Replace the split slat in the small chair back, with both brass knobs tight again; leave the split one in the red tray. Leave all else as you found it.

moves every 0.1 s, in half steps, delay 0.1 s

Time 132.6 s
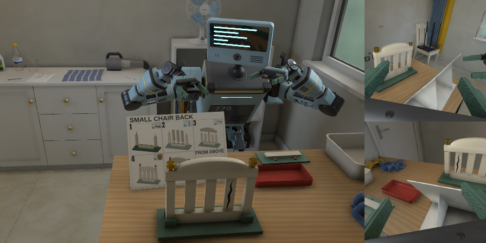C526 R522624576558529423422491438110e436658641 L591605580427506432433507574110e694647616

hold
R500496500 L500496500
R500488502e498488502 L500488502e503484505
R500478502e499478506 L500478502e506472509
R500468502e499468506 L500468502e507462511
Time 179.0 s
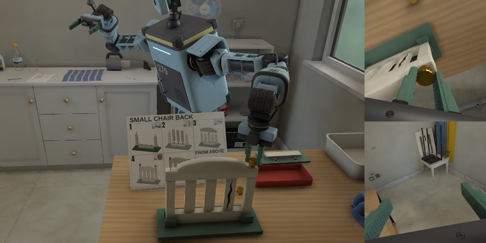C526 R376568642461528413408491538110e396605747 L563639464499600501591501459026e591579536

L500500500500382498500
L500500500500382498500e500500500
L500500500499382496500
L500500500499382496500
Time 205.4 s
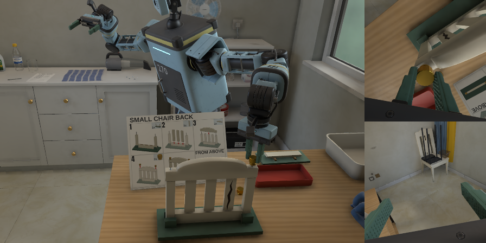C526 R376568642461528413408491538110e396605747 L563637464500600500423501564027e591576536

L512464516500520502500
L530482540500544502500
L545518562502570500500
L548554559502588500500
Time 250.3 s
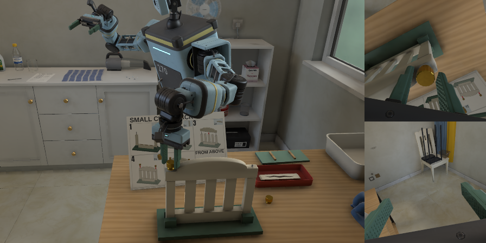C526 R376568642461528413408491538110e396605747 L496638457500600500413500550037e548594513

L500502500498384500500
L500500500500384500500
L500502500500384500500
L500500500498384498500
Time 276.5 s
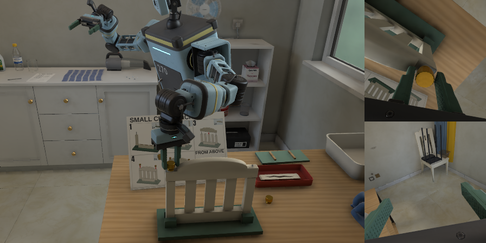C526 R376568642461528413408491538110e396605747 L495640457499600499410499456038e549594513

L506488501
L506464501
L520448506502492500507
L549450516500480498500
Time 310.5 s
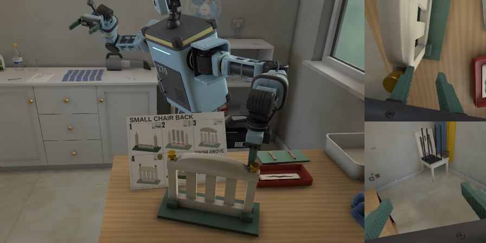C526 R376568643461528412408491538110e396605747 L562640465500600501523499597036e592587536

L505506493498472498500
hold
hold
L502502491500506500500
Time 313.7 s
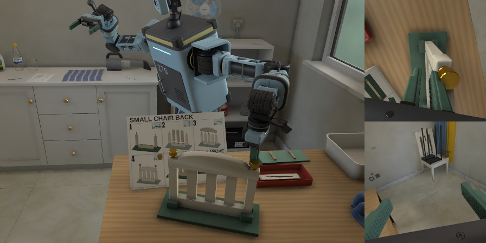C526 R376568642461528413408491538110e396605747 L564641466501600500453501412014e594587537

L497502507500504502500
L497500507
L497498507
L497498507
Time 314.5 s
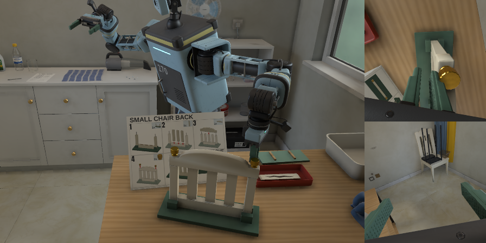C526 R376568642461528413408491538110e396605747 L565642471500600501452501412015e597587541

L497494505
L497490505
L496472501
L498458498498500500531
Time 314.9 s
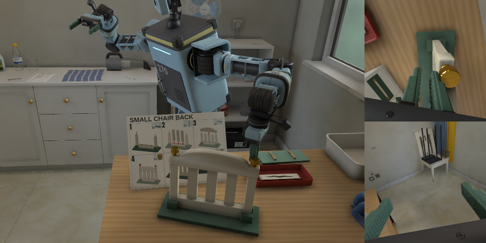C526 R376568642461528413408491538110e396605747 L565641473500600501452501412015e598586542

L499460496498486500500
L497466495496468501500
L496472491496442501500e497504497
L498482492498420498500e497506497
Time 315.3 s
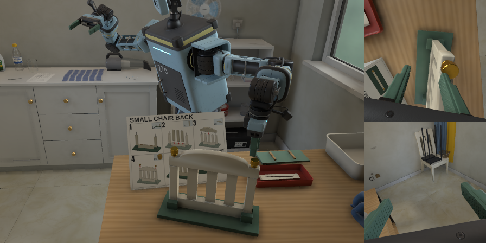C526 R376568642461528413408491538110e396605747 L565633473500600500468500405046e598585543

L499490494500406498500e494502493
L499492494500400500500e495498495
L499494494498398500500e497500497
L500492492498396498500
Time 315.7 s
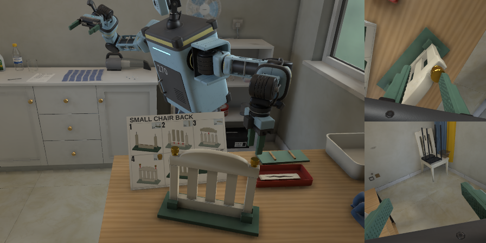C526 R376568642461528413408491538110e396605747 L565631471500600500537500407046e597586541

L500494492500398498500
L498496492500398500500
L498496492498396500500
L498496492498398500500e494504493
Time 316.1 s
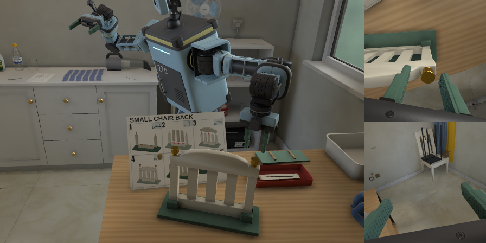C526 R376568642461528413408491538110e396605747 L565630470500600500592500460046e596585540

L498496492500398498500e492506492
L498496492500398498500e492504492
L498496492498398500500
L500496490498398500500
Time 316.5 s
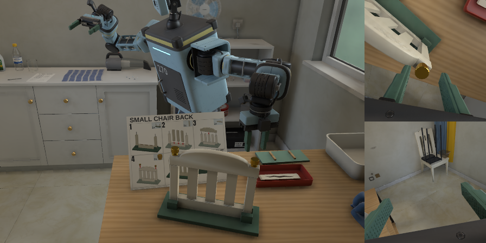C526 R376568642461528413408491538110e396605747 L564629468500600500594500535046e595586538

L500496490498398498500
L498498490500398498500
L498498490500402500500
L498496490498410500500e494506493
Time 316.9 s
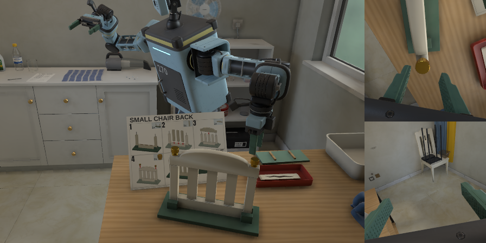C526 R376568642461528413408491538110e395605747 L564628466500600500543499590046e593585537

L498496492498428498500e494508493
L498498492500446500500
L499500496500472500500
hold
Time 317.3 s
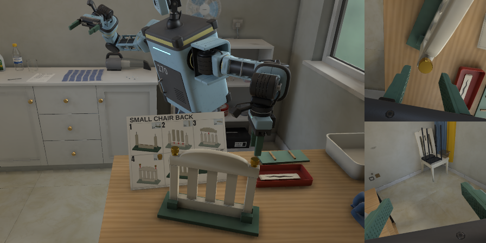C526 R376568642461528413408491538110e396605747 L564628464500600500496500600046e591586535

hold
L502500500500500500500
hold
L500504500500500500494
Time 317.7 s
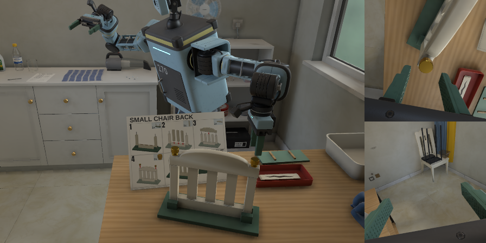C526 R376568642461528413408491538110e396605747 L564628464500600500494500600046e591586535

L502520502
L505534503
L505538503
L503534503
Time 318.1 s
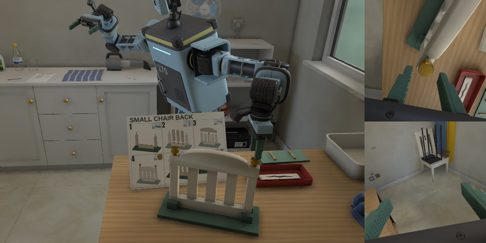C526 R376568642461528413408491538110e396605747 L564633464500600500494500600040e592586536

L500530502
L500524500
L500516500
L500508500500500500476
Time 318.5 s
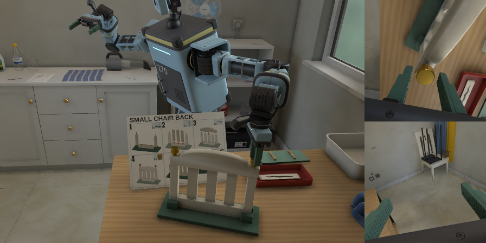C526 R376568642461528413408491538110e396605747 L565639464500600500494500600040e593586536

hold
L500500500
hold
L500500500500508500500
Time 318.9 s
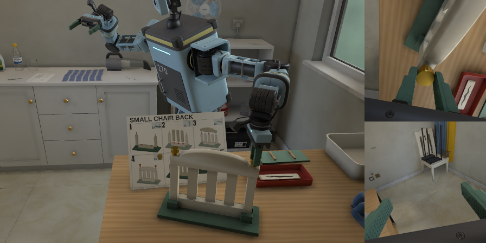C526 R376568642461528413408491538110e396605747 L565639465500600500494500600026e593586537

L500500500500546500500
L500500500500586500500
L500500500502604502500e500506500
L500500500502610502500
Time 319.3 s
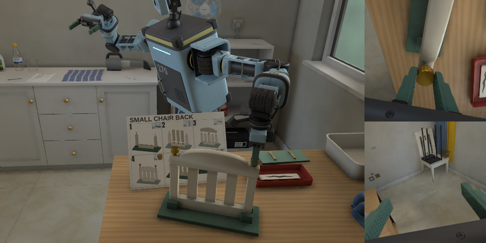C526 R376568642461528413408491538110e396605747 L565639465500600500537500593026e593586537

L500500500502610500500
L500500500502608500500
L500500500502610500500
L500500500502610500500e500506500
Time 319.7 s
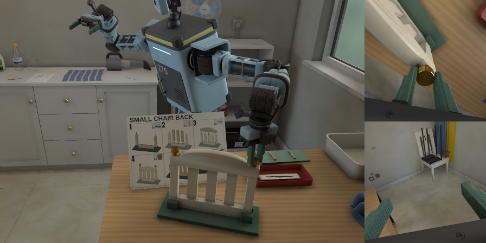C526 R376568642461528413408491538110e396605747 L565639464500600499593500537026e593586537

L500500500502610500500
L500500500502610500500
L500500500502610500500
L500500500502610500500
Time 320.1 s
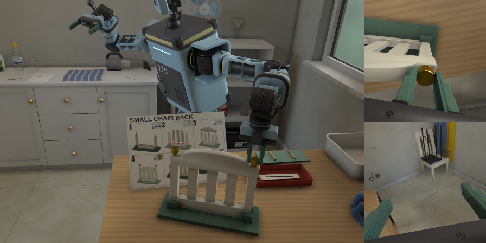C526 R376568642461528413408491538110e396605747 L565639464500600499590500457026e593587537

L500500500502610500500e497506495
L500500500502610500500
L500500500502608502500
L500500500504610501500
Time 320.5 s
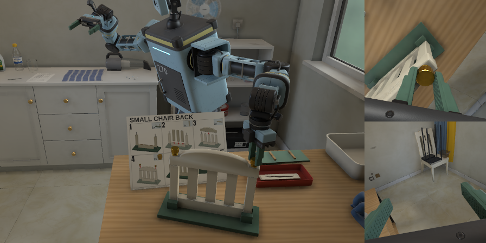C526 R376568642461528413408491538110e396605747 L565639464500600499529499404026e593587537

L500500500504610499500
L500500500502602500500
L500500500502562500500e497504497
L500500500502522500500
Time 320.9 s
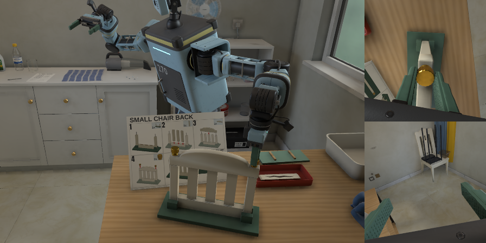C526 R376568642461528413408491538110e396605747 L565639465500600499456499410026e593586537

L500500500502504500500
hold
L500500500502504500500
L500500500502528500500
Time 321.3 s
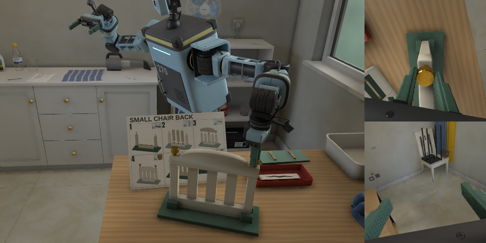C526 R376568642461528413408491538110e395605747 L565639465499600499452499412026e593587537

L500500500502548500500
L500500500502536500500
hold
hold
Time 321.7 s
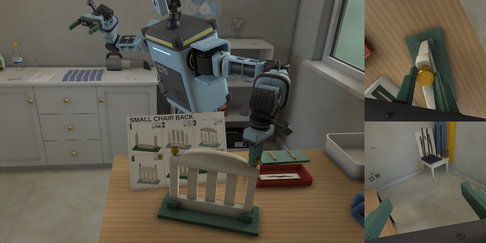C526 R376568642461528413408491538110e395605747 L565639465499600500432499427026e593587537

hold
L500500500502544500500
L500500500502588500500
L500500500502602500500e497504495
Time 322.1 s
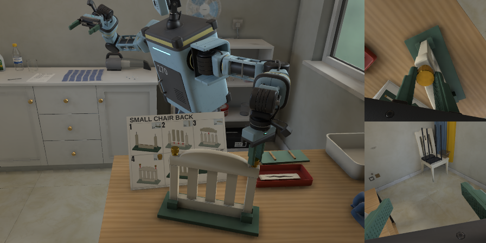C526 R376568642461528413408491538110e395605747 L565639465499600500417499444026e593587537

L500500500502596500500
L500500500502560500500
L500500500500522500500
hold
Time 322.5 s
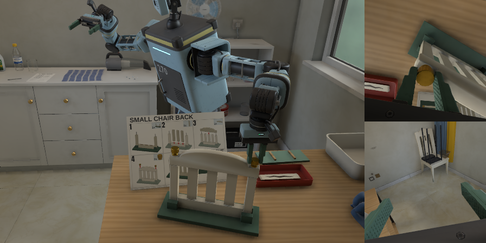C526 R376568642461528413408491538110e396605747 L565639465500600500400500495026e593587537

hold
L500500500500526500500
L500500500500550500500
L500500500500538500500
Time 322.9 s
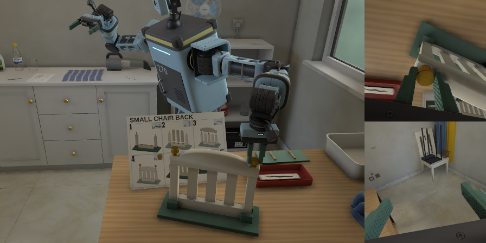C526 R376568642461528413408491538110e396605747 L565639465500600500400500509026e593587537

hold
L500500500500502500500
hold
L500500500500500500511
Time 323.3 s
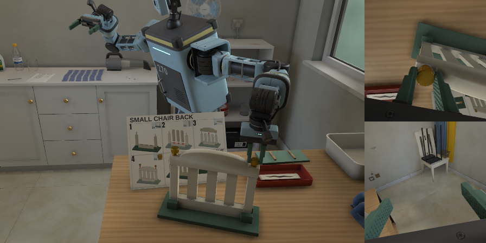C526 R376568642461528413408491538110e396605747 L565639465500600500402500521026e593587537

hold
hold
hold
L500500500500492500500
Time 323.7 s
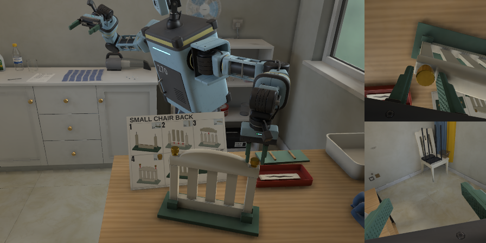C526 R376568642461528413408491538110e396605747 L565639465500600500402500521037e593587537

L500500500500454500500e500506498
L500500500500412500500
L500500498500394498500
L500502498500390498500
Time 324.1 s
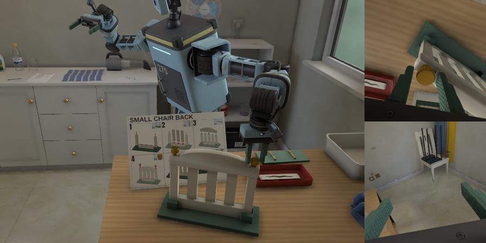C526 R376568642461528413408491538110e396605747 L565639465500600500403500477037e593587537

L500500500498388500500
L500500500498388500500e503506503
L500500500500390498500
L500500500500390498500
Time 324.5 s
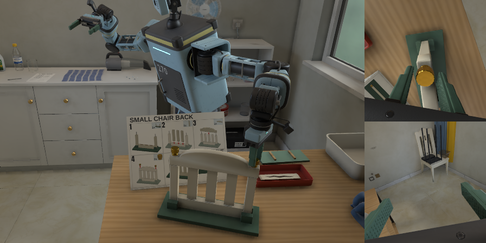C526 R376568642461528413408491538110e396605747 L565639464499600500451499413037e593587537

L500500500500388500500
L500500500498388500500
L500500500498390498500
L500500500500390498500e500506502
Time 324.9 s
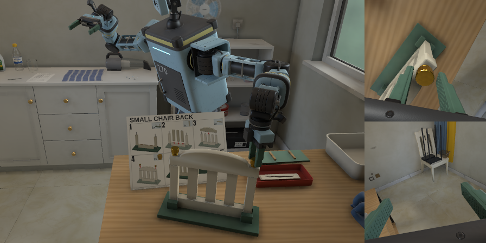C526 R376568642461528413408491538110e396605747 L565639464500600499533499405037e593586537

L500500500500390500500
L500500500500388500500
L500500500498388500500
L500500498498388498500
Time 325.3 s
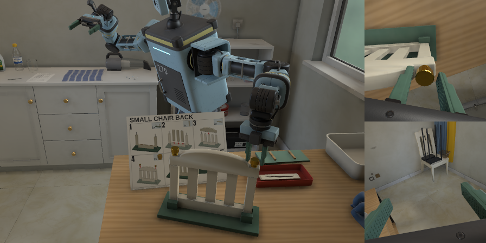C526 R376568642461528413408491538110e396605747 L565639465500600500592500460037e593587537

L500500500500388498500e497502497
L500500500500394500500
L500502500498420500500
L500502498498452500479
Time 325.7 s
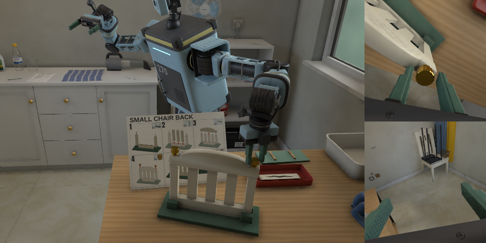C526 R376568642461528413408491538110e395606747 L565639464500600500593500537037e593587537

L500500500500478500500
hold
hold
L500500500500510500500
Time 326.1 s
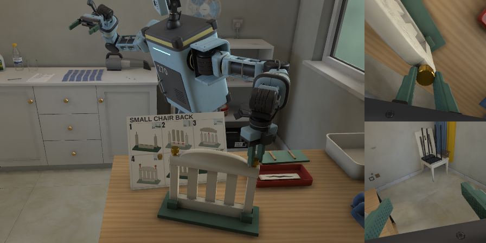C526 R376568642461528413408491538110e395605747 L565639464500600500586500551026e593586537

L500500500500550500500
L500500500502592500500
L500500500502610500500e500506500
L500500500502614500500
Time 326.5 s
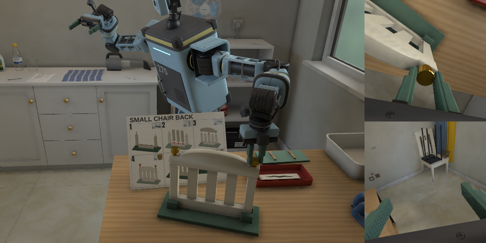C526 R376568642461528413408491538110e395605747 L565640464500600499600500507026e593586537

L500498502502614502500
L500498502502614502500
L500498500502616500500
L500498500502616500500e500508500
